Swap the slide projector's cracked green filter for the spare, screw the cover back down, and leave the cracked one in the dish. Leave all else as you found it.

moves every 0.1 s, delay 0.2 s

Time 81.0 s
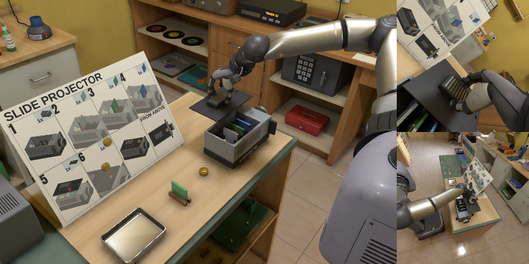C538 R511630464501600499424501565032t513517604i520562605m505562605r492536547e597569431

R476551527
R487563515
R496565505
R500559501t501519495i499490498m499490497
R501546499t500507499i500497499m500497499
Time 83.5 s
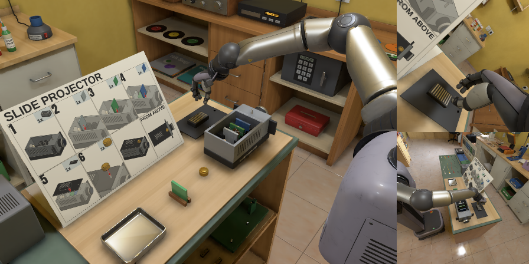C538 R502639474500600501434499576016t513525605i520553605m505553605r492534556e584568431

R515493481503526500500t500501500i500499500m501500500r500501500
R515496481503526500500m500502501r500500501
R515498481503526500500r500500501
R515498480503526500500
R515499480503526500500
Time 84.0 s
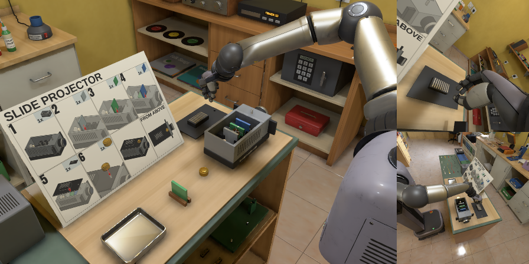C538 R508635467501600504464497593010t513528604i520551605m505551605r492534556e585563429

R515499480503526500500
R515499480502526500500
R515499480502526500500
R515499480502526500500
R515499480502526500500
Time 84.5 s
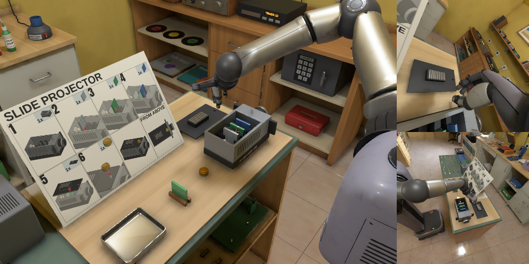C538 R514635460502600507498493600011t513527605i520551605m505552605r492534556e581560427

R515499480502526500500
R515499481503526500500
R515499481503526499500
R515500481503526499500
R515501480502526499500
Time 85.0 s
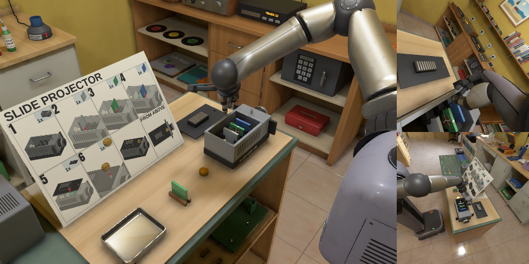C538 R520635453504600508532491594011t513527605i520551605m505552605r492534556e577558425

R515504481502525500500
R512511484501520500500
R509517488501515500500
R505515493
hold
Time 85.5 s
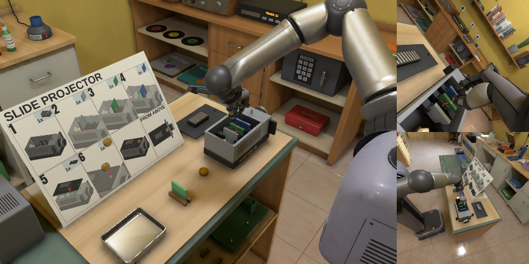C538 R526637447507599509560488579011t513527605i520551605m505552605r492534556e572558425

hold
hold
hold
hold
R500505498
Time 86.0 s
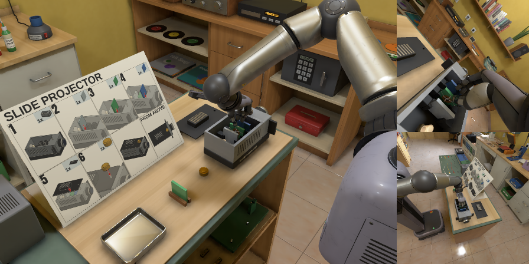C538 R526641446508599509564488576011t513527605i520551605m505552605r492534556e571559425

R499511498t500504500i500496500m500496500
R499516498t500505500
R499516499t500504500i500496500m500496500
R500512499t500504498i500498499m500498499r500500499
Rt500507498i499496499m500497499r500500497e500506503
hold
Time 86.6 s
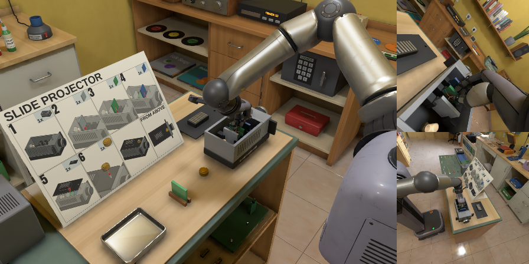C538 R526645445508599509564488576004t513531605i520548606m505548605r492534556e569562426

Ri499496499r500500498
Rt501505498r500500498
Rr500500498
Rr500500498
hold
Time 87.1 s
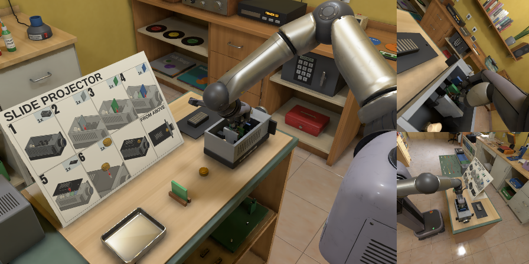C538 R526646445508599509564488576002t513533604i520547606m505548605r492534551e569563426

R500499499r500501498
R500492499
R500484499
R500475499
R500468498
R496458493
R490452487499500501500
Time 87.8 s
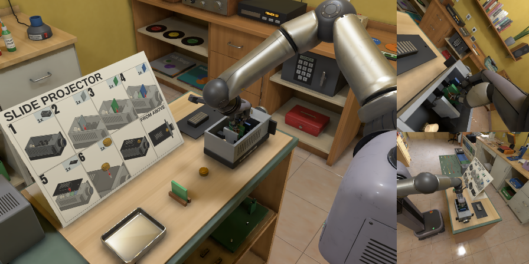C538 R526642445508599509564488576002t513532604i520547606m505548605r492535549e571560425

R478460472497500503500
R467473458495500505500
R459487447493500506500
R454495442492500506500r500501499
R453498439492500506500
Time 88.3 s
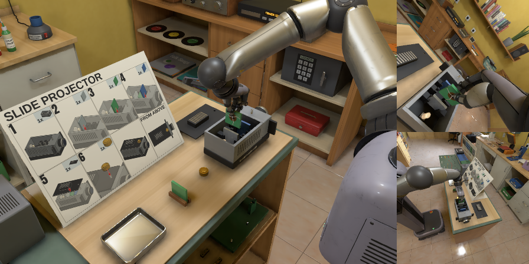C538 R519628437504600506564493576002t513532604i520547606m505548605r492535549e569554421

R453499439492500507500
R453500438492500507500
R452500438491500507500
R452500438491500507500
R452500439491500507500
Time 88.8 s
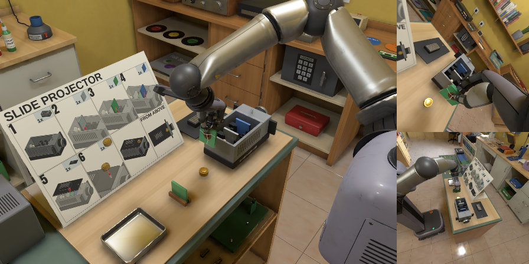C538 R501627414496600496565506576002t513532604i520547606m505548605r492536548e553554413

R453500439492500507500
R453500439492500507500
R453501439492500507500
R453503439492500507500
R454509440492500507500
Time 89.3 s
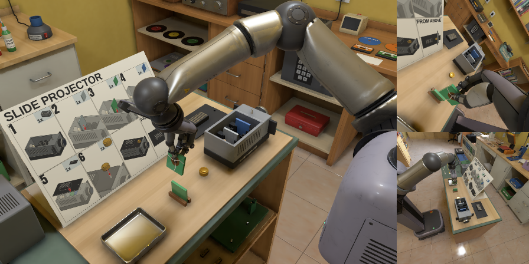C538 R482627391487598485564520575002t513532604i520547606m505548605r492536548e538558402

R456518442492500507500
R461532449493500506500
R468544458494500506500
R478548471
R487544483
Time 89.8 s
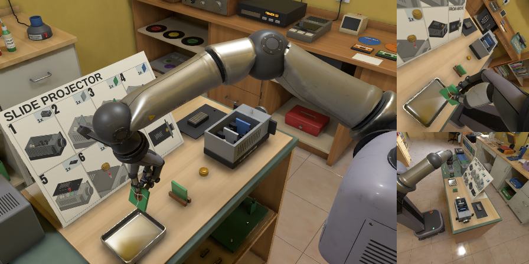C538 R465634369480595475562532572002t513532604i520547606m505548605r492536548e526569388

R494530492t500504499m500497498
hold
hold
hold
R501500499
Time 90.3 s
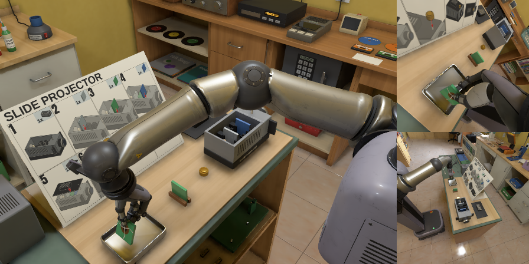C538 R460647363477594473561535571003t513532604i520547605m505547604r492536548e522577384

hold
R501500499
R498504498
R496509496
R494514495
R494517493i500498499m500499500
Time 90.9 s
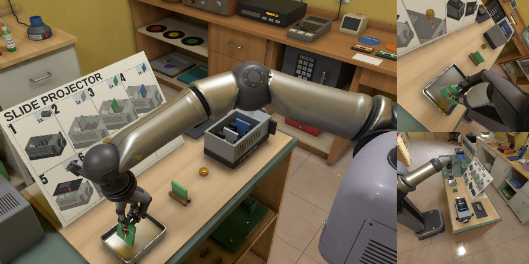C538 R460648362477593473561536571003t513531604i520547605m505547604r492536548e522578383

R494517494t500501500i500499500
R495516494t500499500i500501500m500501500
R497514495t500498500i500502500m500502500
R499511497501500500500t500497500i500504500m500503500
R500510498501500499500t500496500i500505500m500504500
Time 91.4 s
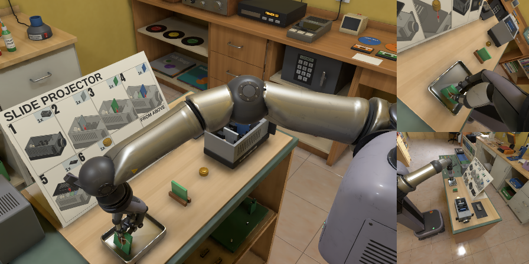C538 R458654360477594473561535571005t512530604i520547605m505548605r492536548e520583380

R500509499502500499500t500492500i500509500m500508500r500499503
R500508499502500498500t500493500r500498505
R500508499r500498505
R500509499502500498500m500502500r500499504
R500508499
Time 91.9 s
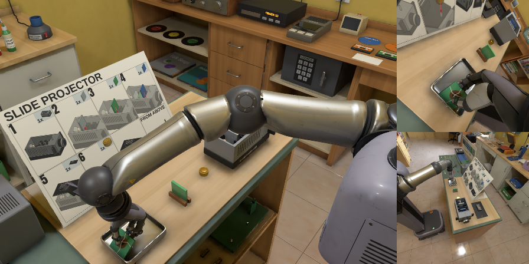C538 R457658360479594475561533572022t512522604i520557605m505557605r492534552e519587377

R500506499502500499500
Rr500500501
hold
hold
hold
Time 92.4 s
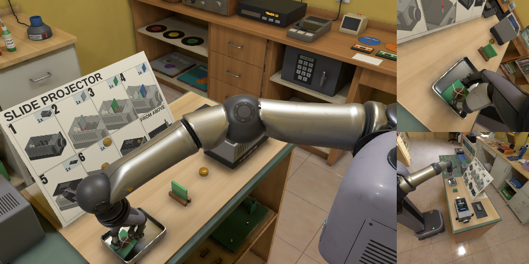C538 R457661360480595477562531572024t512521604i520558605m506558605r492533555e519589375

hold
hold
R501499500
hold
hold
R501499500
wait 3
R504499504
R507496507
R508485508
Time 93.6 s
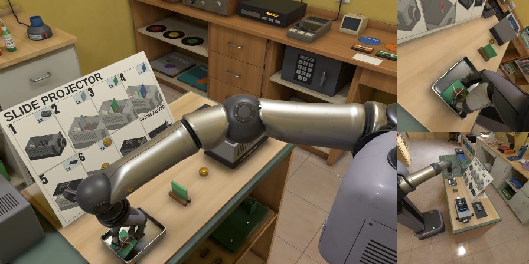C538 R457661360480595477562531572024t512521604i520558605m506558605r492533555e519589375

R508472508t500503500i500496500m500497500
R512459512502500498500t501504500i500498500m500499500
R518453520504500496500t501507498i500496499m500497499r500500498
R527461532508500493500t500501500i500499500m500498500r500501500
R536475542511500490500t500502500i500498500m500499500
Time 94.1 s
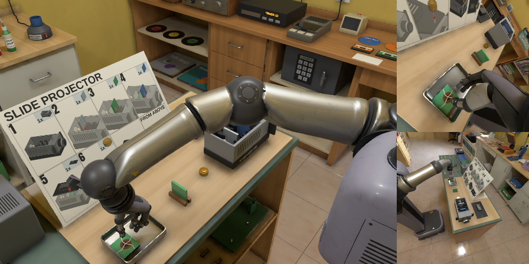C538 R461651365481596478562529573018t513525604i520555605m505556605r492534555e521580382

R542488549513500488500t500503500i500497500m500498500r500500498
R544495552514500487500t500498501i500501500m500500501r500500501
R545498553515500487500i500501500
R543500551515500487500
R535507541512500490500t500499500
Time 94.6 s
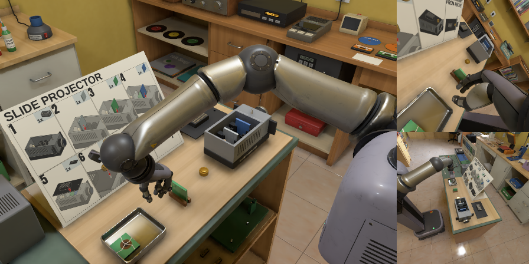C538 R476645383495600494565508576016t513525605i520554605m506555605r492534555e527570393

R524514528508500493500
R514514515
hold
R503504502501500499500
hold
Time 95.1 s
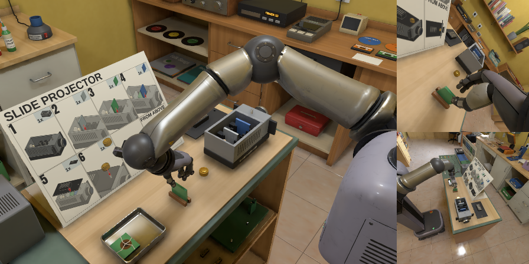C538 R486649395504600505565494576018t513524605i520554605m506555606r492534556e530570397

hold
R500499499
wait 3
R500499499
hold
R500499499
hold
hold
R501506499500501500500
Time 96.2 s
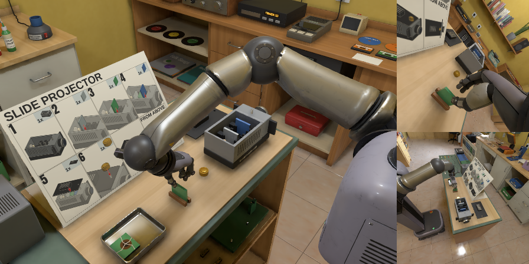C538 R486649395505600505565493576018t513524605i520554605m506555606r492534556e530570397

R501512499500502500500t500505500i500496500m500495500
R501516499i500495500m500494500
R501516499t500505500i500495500m500494500
R501512499t500502500i500498500m500499500
Rt500505498i500498499m500497498r500500499
Rt500502500i500497500m500498500
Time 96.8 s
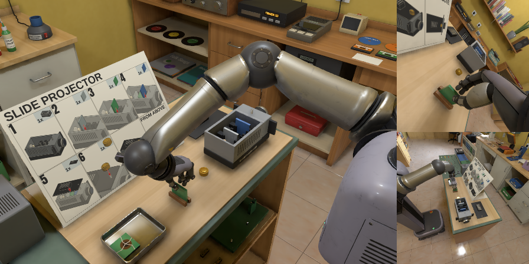C538 R486654395505600505566493575007t513529605i520549605m506549606r492534556e528574397

Rt500503499i500498500m500497499
Rt500506498i499497499m499496499r500500497
Ri499498499
Rt501506498i499498499
Ri500497499r500500498
